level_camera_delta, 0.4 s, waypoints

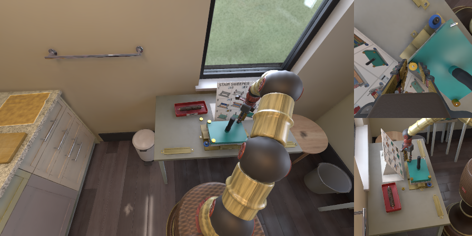R 451 856 632, 0 100 0, -66 0 -75, 35. Base. Camera 951, 0 80 60, 100 0 0

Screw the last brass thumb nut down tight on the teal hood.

R489472501501492500507 B500500500
